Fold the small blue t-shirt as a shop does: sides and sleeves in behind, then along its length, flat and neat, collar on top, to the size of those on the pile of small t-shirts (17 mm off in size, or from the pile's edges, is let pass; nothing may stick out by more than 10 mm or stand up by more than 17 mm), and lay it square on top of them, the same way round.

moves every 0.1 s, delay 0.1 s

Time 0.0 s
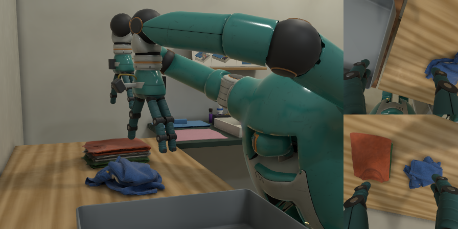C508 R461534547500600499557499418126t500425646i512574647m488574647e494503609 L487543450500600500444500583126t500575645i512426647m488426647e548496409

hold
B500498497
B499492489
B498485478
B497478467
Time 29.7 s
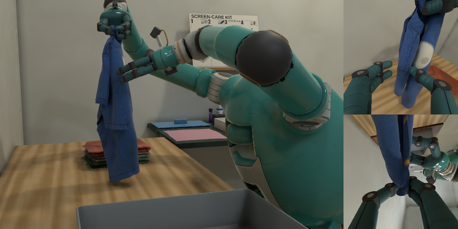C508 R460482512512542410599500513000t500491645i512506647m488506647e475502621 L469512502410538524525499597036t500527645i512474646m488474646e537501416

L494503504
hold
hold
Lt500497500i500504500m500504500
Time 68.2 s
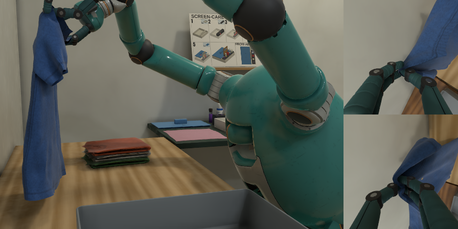C508 R421484507427554458561579496000t500496646i512502646m488505648e473491594 L438476450419556481547580538000t500506646i512499647m488496648e539481426

R499482497512497503500 L501502497494509497500
R500482497511497503500 L501501496494509498500
R500489499507499502500 L500501498496506499500
R500496500
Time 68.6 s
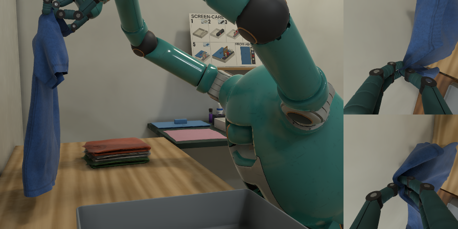C508 R421476506427558464558581511000t500496646i512502645m488505648e476485587 L438476449419558486554581524000t500506646i512499647m488496648e540482425

hold
R500500500500500501500
R500500500
hold
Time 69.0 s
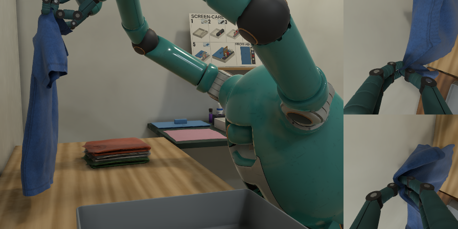C508 R421476506426557465557581512000t500496646i512502645m488505648e476485587 L438476449419558487554581524000t500506646i512499647m488496648e540482425

hold
hold
hold
hold
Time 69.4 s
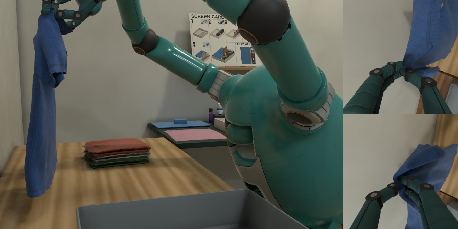C508 R420476506426557465557581512000t500496646i512502645m488505648e476485587 L438476449419558487554581524000t500506646i512499647m488496648e540482425

hold
hold
hold
hold
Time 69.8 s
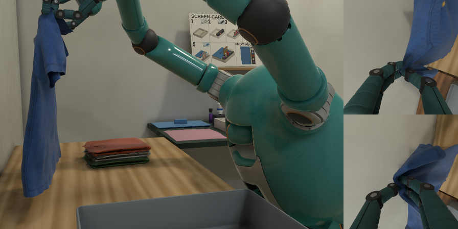C508 R420476506426557465557581512000t500496646i512502645m488505648e476485587 L438476449419558487554581524000t500506646i512499647m488496648e540482425

hold
hold
hold
hold
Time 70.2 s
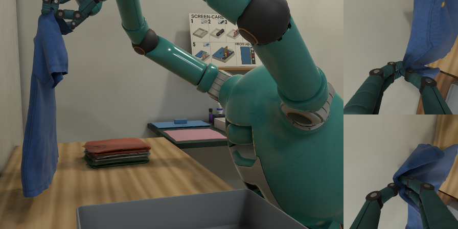C508 R420476506426557465557581512000t500496646i512502646m488505648e476485587 L438476449419558487554581524000t500506646i512499647m488496648e540482425

hold
hold
hold
hold
hold
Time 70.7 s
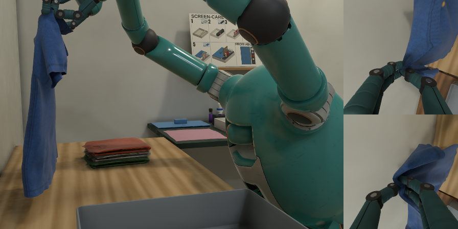C508 R420476506426557465557581512000t500496646i512502646m488505648e476485587 L438476449419558487554581524000t500506646i512499647m488496648e540482425

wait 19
Rm500472483
hold
hold
hold
hold
hold
hold
hold
hold
hold
hold
hold
hold
hold
hold
hold
R487501497501500501500 L487502498498500500500
R474503495502501502500 L474504496497499501500
R469507495503502502500 L470507496497498501500
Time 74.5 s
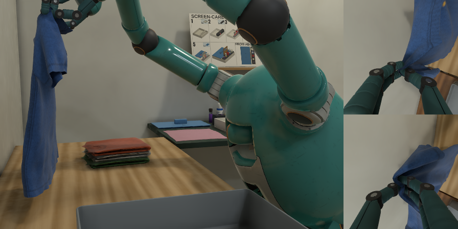C508 R417476506425557466556582512000t500497646i512503646m488505648e476486585 L435477448419557486554581522000t500506646i512499647m488496648e537483427

R473508495502502502500 L473507497496498501500
R479508496502501503500e500502492 L479507497496498501500e488500512
R483509498502501503500 L483509498496498501500e491500509
R487511499502502503500 L487510499496499501500
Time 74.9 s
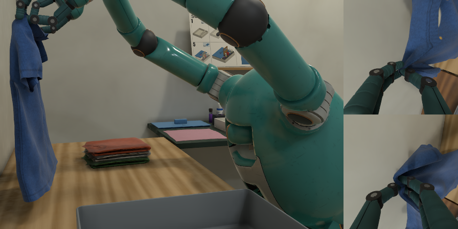C508 R406480504423556470554583514000t500497646i512503646m488505648e476487580 L424480447419556480552583520000t500506646i512499647m488496648e531483432

R490512498503502503500 L489512500497499501500
R493513498503502503500 L492513499497498501500
R496513499502501502500 L496513500497498500500
R501515502502501499500 L501515502498499498500
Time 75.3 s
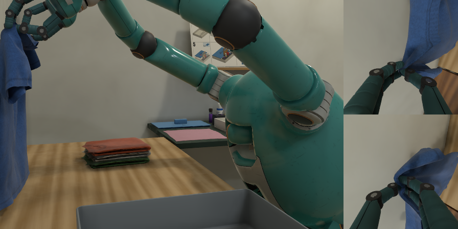C508 R402485503420554474551584516000t500497646i512503646m488505648e474490580 L420485446419554476551584517000t500506646i512499647m488496648e529485433

R505516503502500496500 L505517503501500496500
R510519503502500494500 L510519503502500494500
R514522504502500494500 L514521503502500494500
R516522505502500494500 L516522504502500494500
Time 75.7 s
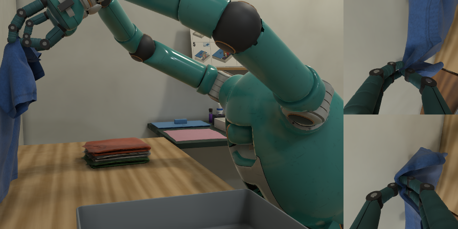C508 R405493505423559476556581518000t500497646i512503646m488505648e473492582 L423493447423559476556581518000t500506646i512499647m488496648e530487430

R516522506502500494500 L516522506502500493500
R517520506503500492500 L517521506503500491500
R517519506504500490500 L518520506503500490500
R519520506504500488500 L519519506503500489500
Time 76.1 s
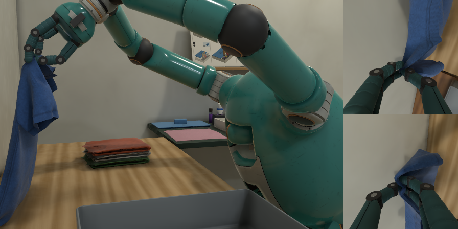C508 R412502507430567478564574520000t500497646i512503646m488505648e472494586 L430503450430568478565573521000t500506646i512499647m488496648e532488427

R521521507504500488500 L521520506504500488500
R522519507504500488500 L522520507504500488500
R523519507504500489500 L523520508504500488500
R523519508504500489500e499502505 L523519508504500488500
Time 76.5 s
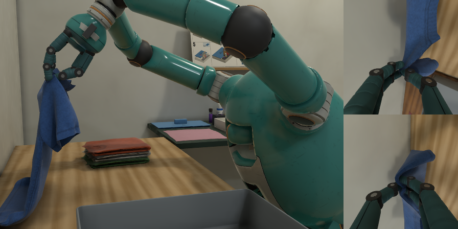C508 R421511510442579482576561524000t500496646i512502646m488505647e471496587 L439511453442580482576561524000t500506646i512499647m488496648e533489426

R523519508504500488500e499503505 L522518507503500489500
R522517507504500488500e499503503 L522518507503500489500
R521517506504500488500 L521518506504500488500
R520516507504500488500 L520517506504500488500
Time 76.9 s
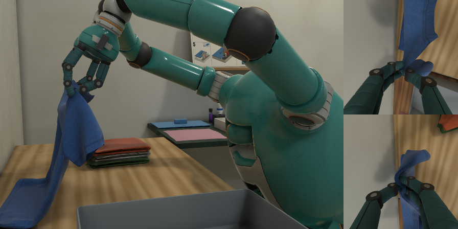C508 R432519513456589486585546527000t500496646i512502646m488505647e470497589 L449520456456589486585546527000t500506646i512499647m488496648e534490424

R519517506504500488500 L519516506504500488500
R518516506504500488500e500500500 L518515507504500487500
R518515506504500487500e502496501 L518515506504500487500e498501501
R518514506504500487500e501497500 L518515506504500487500
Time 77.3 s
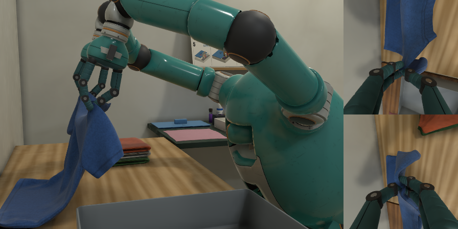C508 R440527516472596491591529529000t500496646i512502645m488505647e470498589 L458527459473596492591528529000t500506646i512499647m488496648e533492424

R518514506504500487500e500499499 L517514506504500488500
R517515506505500487500e501498500 L517515506504500488500
R516514506504500488500 L517515505504500487500
R516514505504499488500e499503499 L516514505504500487500
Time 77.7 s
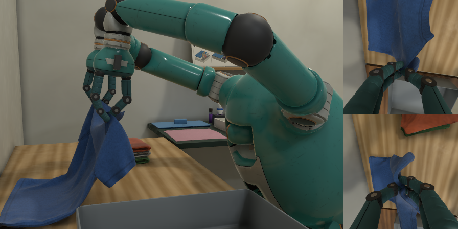C508 R448533518491600497595510530000t500496646i512502645m488505647e470498589 L466533461491600497595510530000t500506646i512499647m488496648e532493424

R516513505504499487500e500500499 L516513505504500488500
R516513505504500487500e500500499 L516513505504500488500
R515511505504500488500e498506498 L515512504504500488500
R509507503503500492500 L509507503502500492500
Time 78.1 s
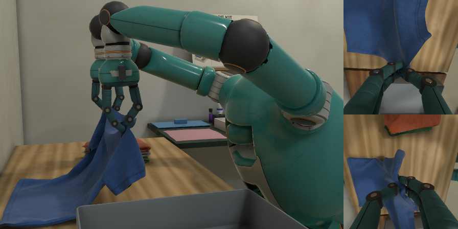C508 R455538521509600503595491530000t500496646i512502645m488505647e470499589 L473539464509600503595491530000t500506646i512499647m488496648e530496424

L503502501501500497500
R501500500 L500500501
hold
hold
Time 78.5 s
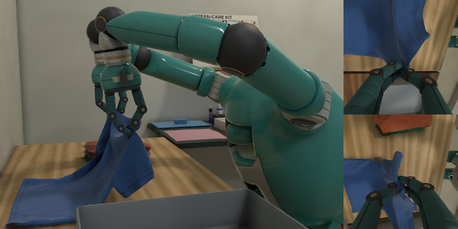C508 R457540521513599504594486530000t500496646i512502645m488505647e469500588 L475540464513599505594486530000t500506646i512499647m488496648e530497424

hold
hold
hold
hold
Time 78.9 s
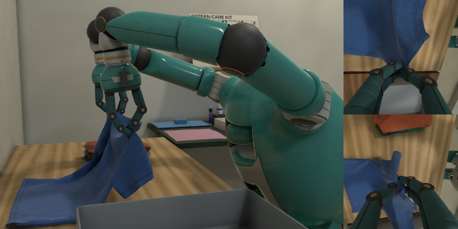C508 R457540521513599504594486530000t500496646i512502645m488505647e469500588 L475540464513599505594486530000t500506646i512499647m488496648e530497424

hold
hold
hold
hold
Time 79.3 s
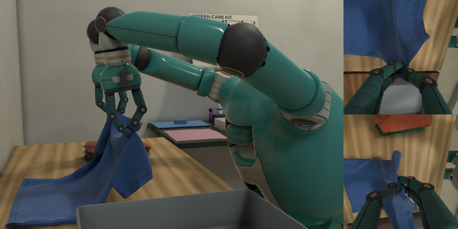C508 R457540521513599504594486530000t500496646i512502645m488505647e469500588 L475540464513599505594486530000t500506646i512499647m488496648e530497424

hold
hold
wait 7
R505504500500499500500 L505504500497504498500
R511508500 L511508500494508496500
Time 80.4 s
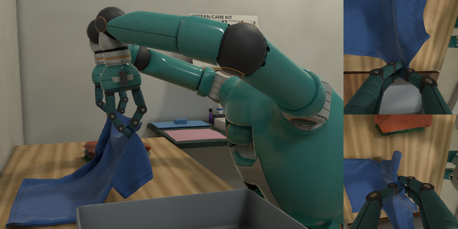C508 R458540521513599504594486530000t500496646i512502645m488505647e469500589 L476540464514599503595485528000t500506646i512499647m488496648e530497424

R513510500500498499500 L513510501493509495500
R513510500 L512510501493509495500e499495504
R513510500500498499500 L513510501493509495500e500490506
R513509500500498499500 L513509501494509495500e501488506
